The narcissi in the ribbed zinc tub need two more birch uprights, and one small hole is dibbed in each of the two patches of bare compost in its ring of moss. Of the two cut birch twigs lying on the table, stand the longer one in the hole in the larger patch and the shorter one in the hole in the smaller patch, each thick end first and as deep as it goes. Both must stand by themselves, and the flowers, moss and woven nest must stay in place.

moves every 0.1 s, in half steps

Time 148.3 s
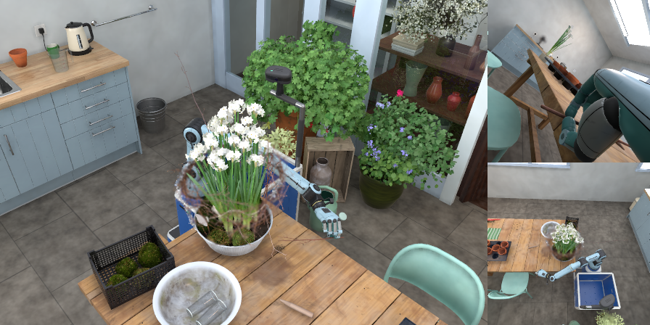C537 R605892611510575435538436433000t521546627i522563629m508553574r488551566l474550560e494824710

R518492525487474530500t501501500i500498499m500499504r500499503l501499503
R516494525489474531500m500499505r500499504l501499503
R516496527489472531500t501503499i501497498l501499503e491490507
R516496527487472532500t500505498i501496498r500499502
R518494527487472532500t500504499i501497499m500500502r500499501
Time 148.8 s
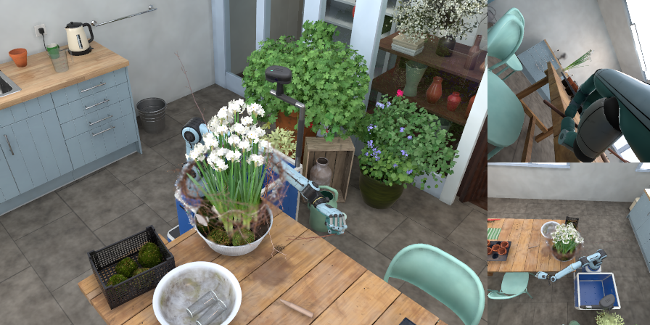C537 R609891616507571429564443449000t522546628i523563629m508552580r488550571l474548565e493821712

R518494527487474530500t500504498i500496498r500499501
R515496522490478525500t500505498
R510498516493484517500t500506497i501494497
R505498507497490510500m500500499r500501499l500500499
Rt500507496m500501498r499501498
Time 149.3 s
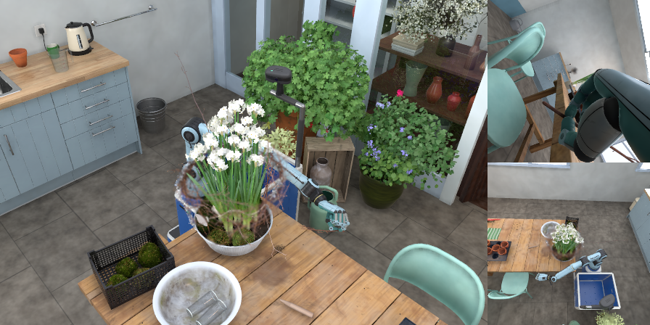C537 R611890619506567426578451461000t522546628i523563630m508552580r488549571l474548564e492818712

R500500502t500508496i501493496m500501497l500501498
Ri501492496r500501498
Rt501509495i502491495m500500498r500501498l500501498
hold
Rt501510495m500500498r500501498e496508501
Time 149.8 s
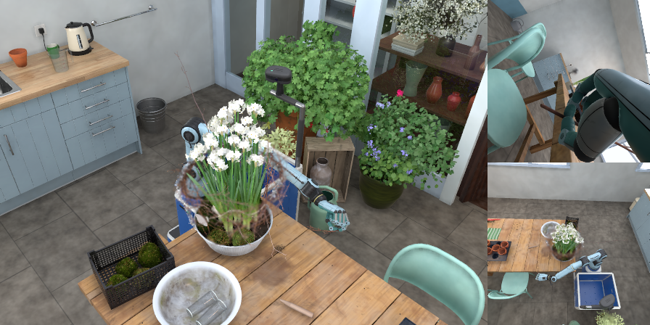C537 R611890620506567426578451462000t522546628i525562630m508553577r488551568l474549562e492817712

Re491522505
Re487536506
Re483542507
Re483546507
Re485546508
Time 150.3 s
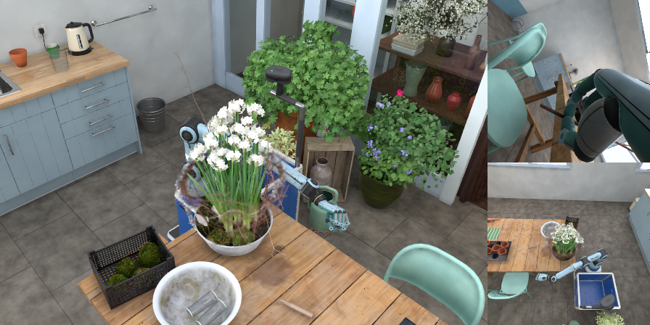C537 R611890620506567426578451461000t522546628i525562630m508553576r488551567l474549562e490824714

hold
hold
Rm500501499r500500499l500501499
hold
hold
R500480500491496505500
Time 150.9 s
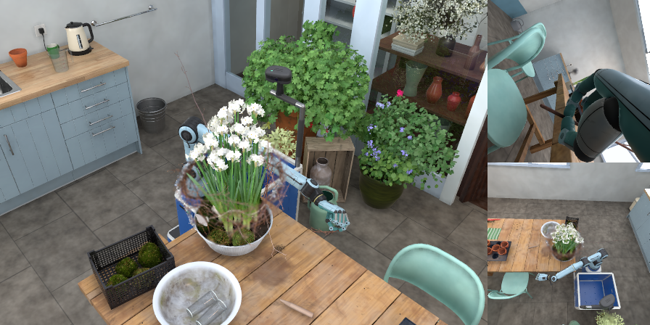C537 R611890620506567426578451461000t522546628i525562630m508554575r488551567l473550561e488828714

R496464499480494511500e493482505
R486456496471490516500e489468504
R473466490466490521500e488460500
R451488478466488527500e478460497
R431508475467486529500e469458493
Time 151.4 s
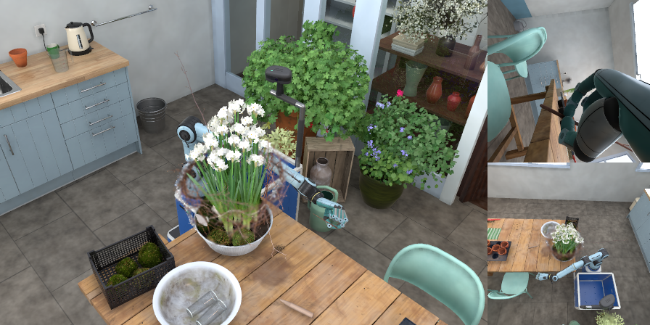C537 R607883618503552415586455476000t522546628i525562630m508554575r488551567l473550561e486822715

R407516486477482531500e447442500
R390516506486478528500e430426510
R387502536496476524500t502512493i500489493e413412525
R389494562504476517500t502514492i500487492e399420541
R400486584508476513500t502516491i501486491e393434555
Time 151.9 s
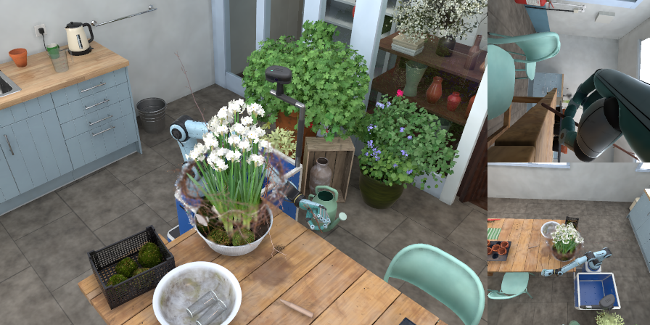C537 R586884620509544410595470495000t522546628i523563630m508554575r488551567l473550561e471808718

R410488600509478509500t503518489i503484489e396440559
R423498610507478509500t503520488i503482488e404454560
R434508617505478507500t504520487i504482487e412466558
R447522623503478505500i504482487e430470548
R459534625504476503500e443478540
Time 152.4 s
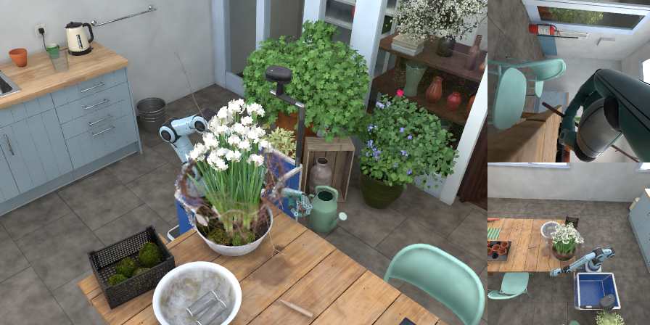C537 R571884644522547414596475511000t521547628i522563630m508554575r488551567l473550561e451798730

R469544625506478503500e452490533
R473550623506478501500e457498528
R470556621510482500500e473490520
R466556618513486496500e475488516
R464550618519490495500e469490518
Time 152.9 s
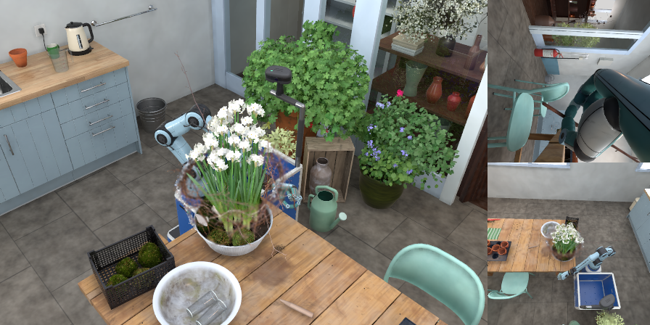C537 R564895670534550421594474524000t521547628i522563630m508554575r488551567l473550561e442796736

R464538616522492491500
R475518597520496491500
R485504575517498493500
R495496544
hold
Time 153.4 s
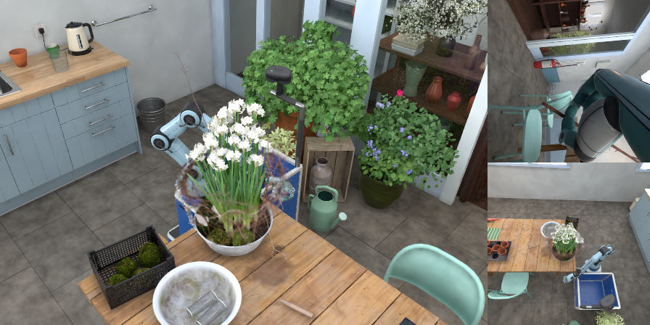C537 R559899689539558428591466523000t521547628i522563630m508554575r488551567l473550561e435795739

Rt503519488i504483489
Rt503514491i503487492m500500499r499501499l501500499
Rt502510494i502491495m500500498
Ri502492495m500500499
R496502512502498498500
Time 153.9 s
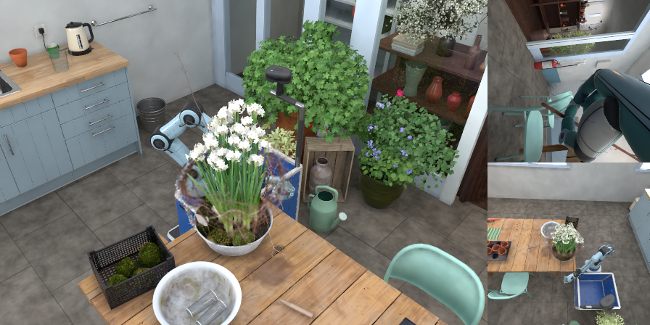C537 R559899690539558429591466523000t522547628i523563630m508554573r488552566l474550560e435795739

R491508531504494499500m500500501
R483512558507492497500
R474516581510488498500
R460506589511490494500
R447486581512494490500i501491494l500500501e424498505
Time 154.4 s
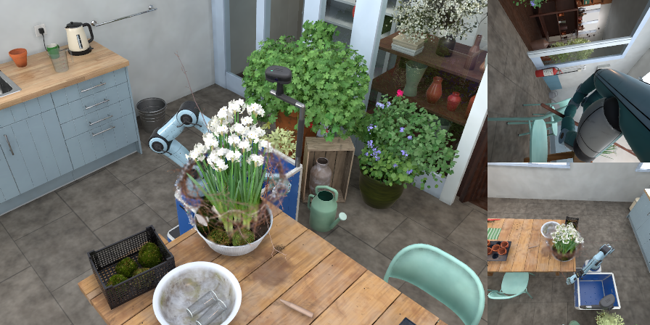C537 R555901702545561434589463526000t522547628i523563630m508554574r488552566l474550560e430794740

R438468549506504489500t502513492i501489493e417494504
R433460502496514489500t502515491i502487492
R437460462487522494500t502517490i501485490
R443464437484526502500t502519488i501483488
R452466432484528510500t504520486i504482487
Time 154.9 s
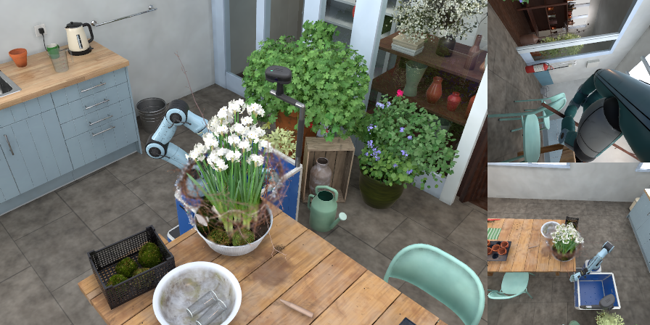C537 R542894703543556429589458520000t522547628i523563630m508554574r487552566l473550560e416792741

R457464437489528517500t503520487
R463462452496524524500
R466460473506516527500
R465462493514510528500
R456466508518504529500
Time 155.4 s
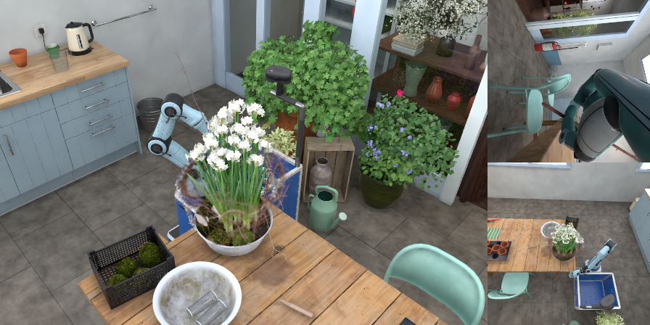C537 R533886694524560424596472508000t521547628i522563630m508554574r487552566l473550560e410783742

R446470512516500529500
R434474510510496526500
R427476499502496525500e432470522
R427476485494498523500e435484527
R432476471488498525500e443496530
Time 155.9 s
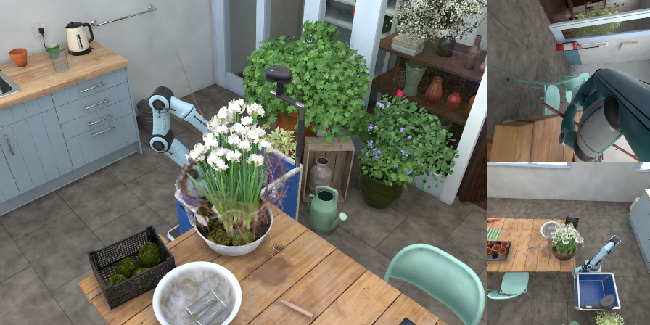C537 R519881695513568428599490509000t521547628i522563630m508554574r487552566l473550560e396776746

R437478462482500524500e451504531
R440486455478500525500e463510533
R440496453478500527500e475514533
R446504455478500525500e485514532
R457504463483500520500e494508525
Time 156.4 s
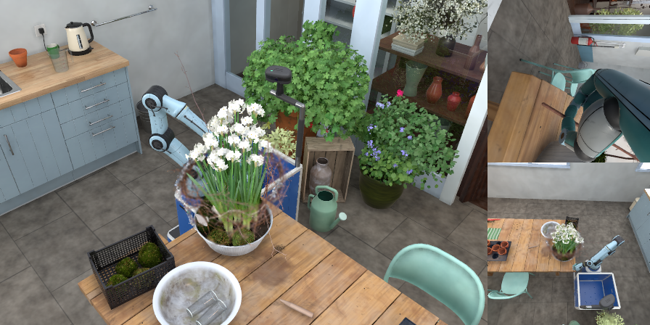C537 R506878686503558419599508510000t521547628i522563630m508554574r487552566l473550560e388779754

R472504473488500514500
hold
Rt503517490i503485491l501500500
Rt502512493i502489494m500500499r500500499l501500499
Rt502510494i502492495
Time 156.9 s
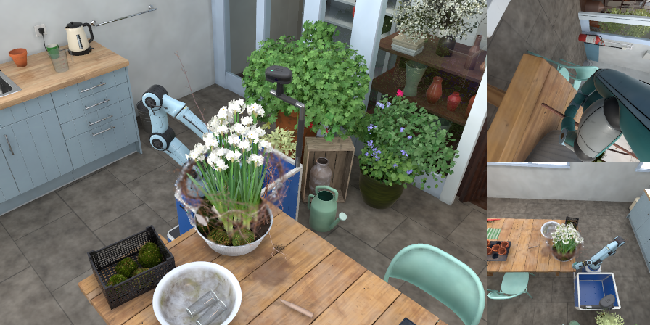C537 R502879682500554416598515509000t521547628i522563630m508554574r488552566l474550560e388779756

hold
R498500500498500500500m500500501l500500501
R489498492496502501500
R478498485491502505500
R472496471486504510500
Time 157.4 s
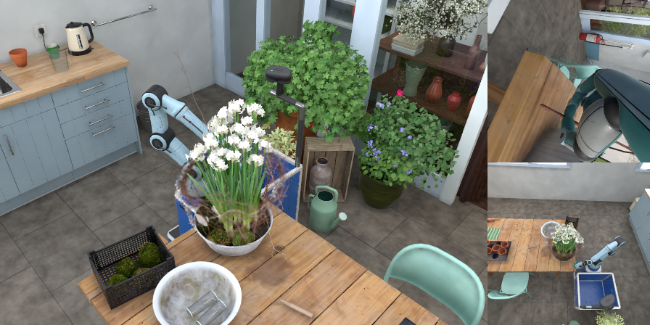C537 R501878681499552415598516508000t522547628i524563630m508554574r488552565l473550560e387779757

R469494463482506511500
R475478462481510507500e499508510
R485460467482512501500e485516506
R498444475484512496500t502512493i501489494r500500501e480516501
R509438481489510490500t502514491i501488492
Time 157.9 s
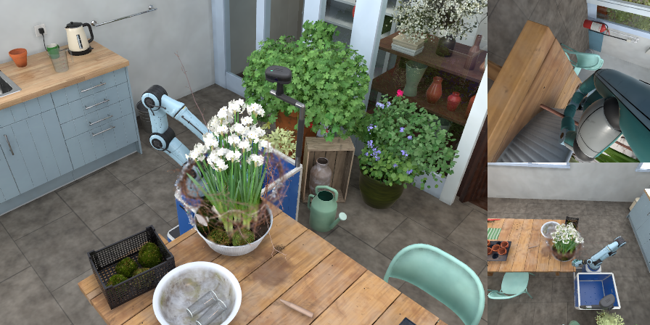C537 R496872674491541409598520500000t522547628i525563630m508554574r488552566l473550560e386781759

R515438484492508489500t501510494i499491495
R518440487492508487500i498491494
R516444486492508489500t502511494
R515446484489508490500t503510494i502492495
R511450479489506492500
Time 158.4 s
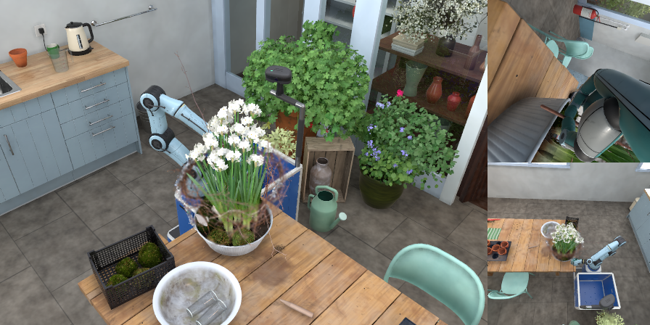C537 R499859671489536408599512493000t521547628i523563631m508554574r488552566l473550561e385781758

R510454477486506496500
R504458472486508500500
R501464470483508504500
R499472465483508507500
R499476464482504511500
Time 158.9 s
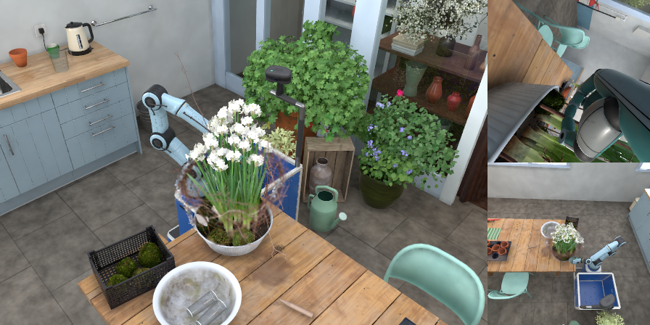C537 R500851664484527405599511487000t522547628i523563630m508554574r488552566l473550561e388779758

R504478462484500514500
R507480465486494514500
R512484475492492511500
R514488488497490508500
R510492498
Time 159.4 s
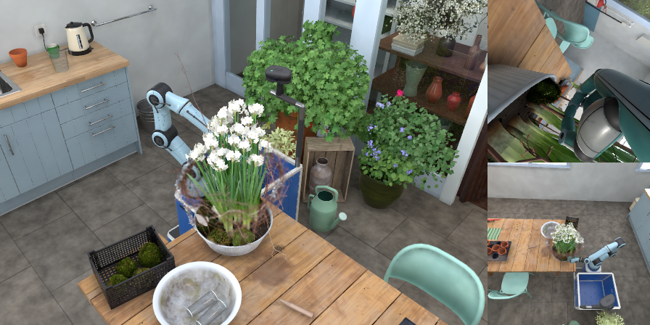C537 R501846658485518403598518488000t522546628i523563630m508554574r488552566l473550561e393778759

hold
R502498500500498500500
hold
hold
hold
R500504498500500498500
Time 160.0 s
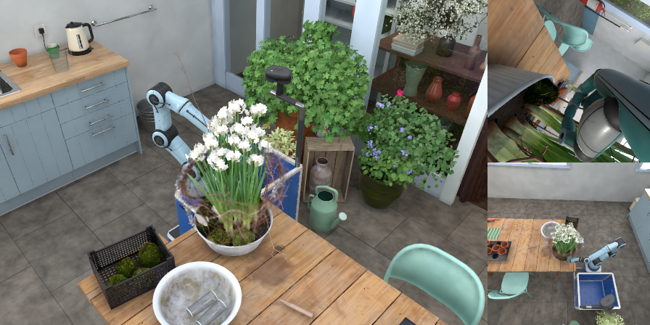C537 R502846658487518402598519490000t522546628i523563630m508554574r488552566l473550561e393778760

R500508498499500494500
R499514494498500490500
R499516494496500487500
R499520492494500485500
R499520492494500485500
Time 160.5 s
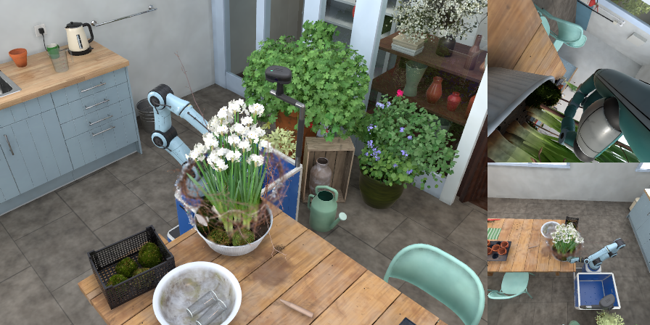C537 R502849657488516402599510490000t522546628i523563630m508554574r488552566l473550561e394781761

R501524492494500485500
R501524492496498487500
R503522494498498490500
R503520494497498491500
R503516496
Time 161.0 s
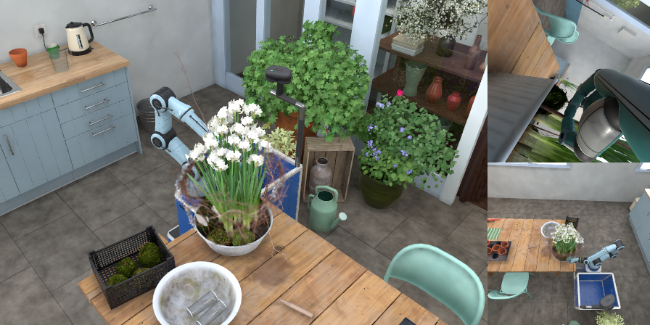C537 R503853655490515402599502490000t522546628i523563630m508554574r488552566l473550561e397785761

R501512496
hold
hold
hold
R502502502
R502504502
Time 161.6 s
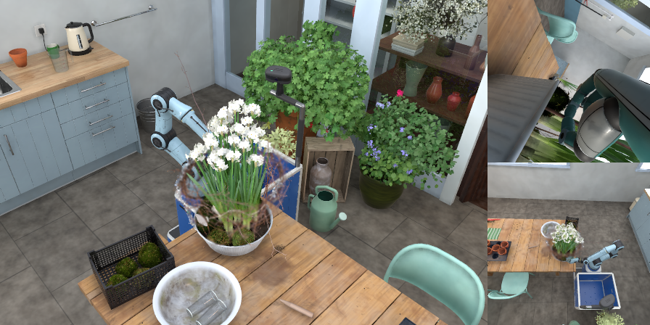C537 R503855655490514402600501490000t522546628i523563630m508554574r488552566l473550561e398786761

R502508502
R502508500
R502508500
R500508500
R500508500
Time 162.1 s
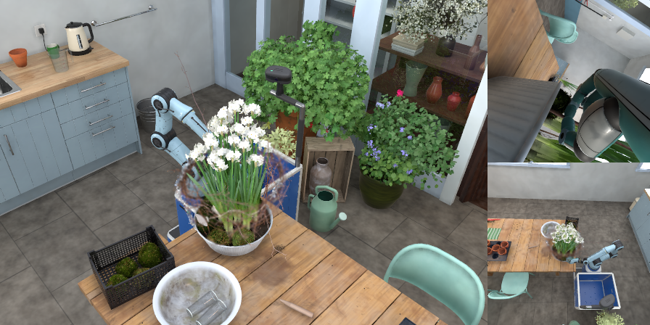C537 R503856655490514402600501490000t522546628i523563630m508554574r488552566l473550561e398786760

hold
hold
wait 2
R500502500
R500504500
R500508500
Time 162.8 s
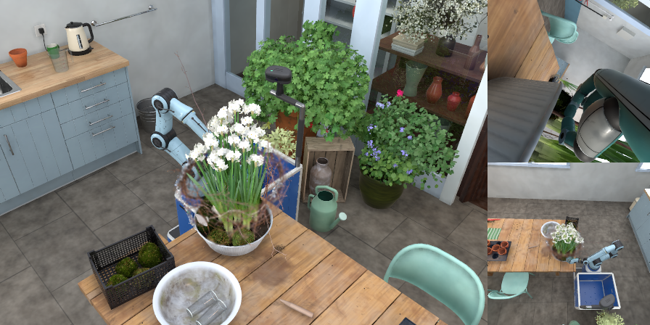C537 R503857655490514402600501490000t522546628i523563630m508554574r488552566l473550561e399786760

R500508500
R500510500
R500510500
hold
R500506500
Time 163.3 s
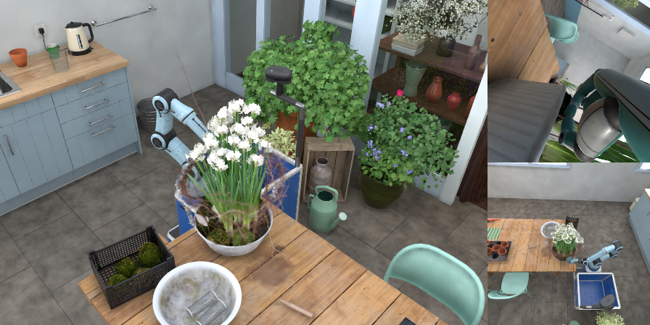C537 R503859655490514402600501490000t522546628i523563630m508554574r488552566l473550561e400786759

hold
hold
hold
Rt502508496i501494497
Rt501503499i500498499
Rt500499500i500501500
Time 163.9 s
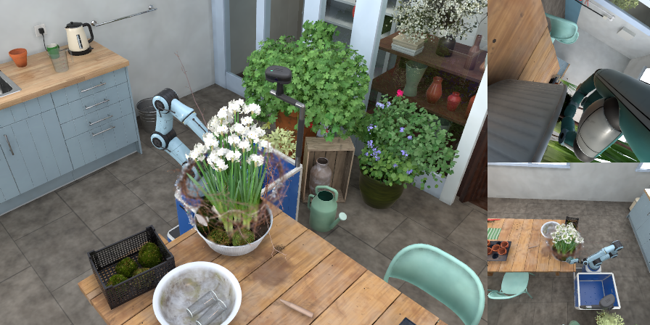C537 R503859655490514402600501490000t522546628i523563631m508554574r488552566l473550561e400786759

hold
Rt500499500i500501500
Rt500498500i500501500
Rt500496500i500504500
Rt500494500i499508500m500499504r500498503l501498502
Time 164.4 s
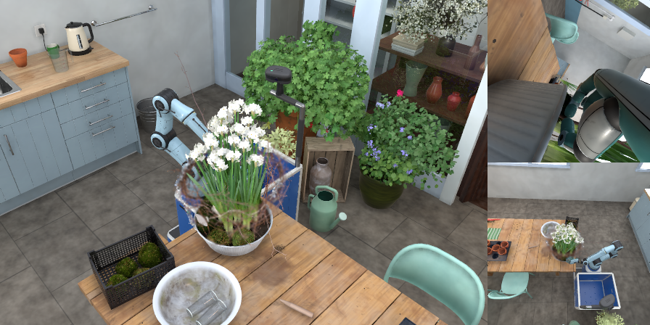C537 R503859655490514402600501490000t522543628i523566630m508554574r488551567l473550561e400786759

Rt499496500m500498508r500499503l501499503
Ri498504500m500498509r500497508l501498506
Ri499501499m500499509r500500505l501499503
Rr500499503l501497504
R500498500t500501500r500500502l501498504
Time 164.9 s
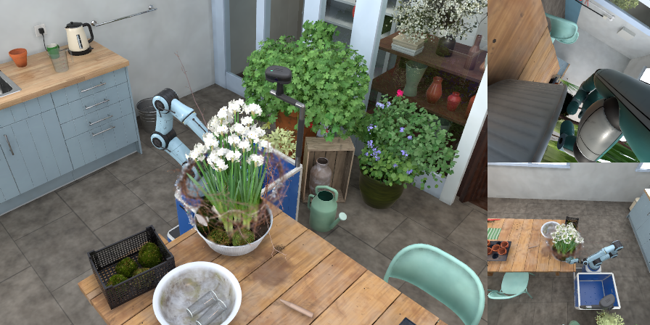C537 R503859655490514402600501490004t521540628i522572630m508552587r488549574l474547567e400786759

R500492500m500500502r500500502
R500484500r500500502
R500472498r500500502l500501502
R501462496r500500502e484498510
R503454494e484496512
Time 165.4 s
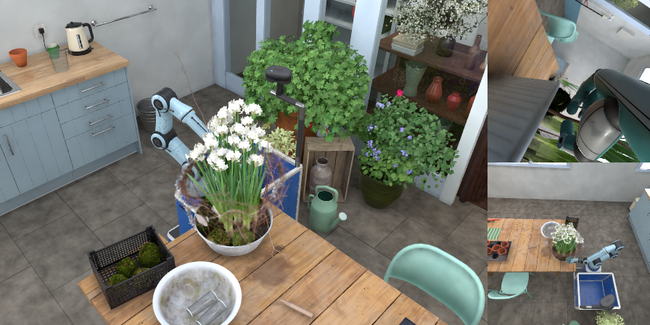C537 R503855654490514402600501490003t521541628i522572630m508551588r488549577l474547571e398785760

R503452492r500499501e486496510
R503460494r500499501
R503470496
hold
R502492498
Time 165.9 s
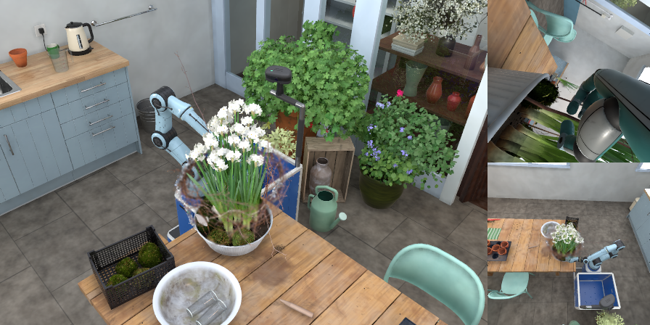C537 R504848653490515402600501490003t521541628i522572630m508551588r488548578l474547571e396784762

hold
hold
hold
R501500496
R503500494
R503500494
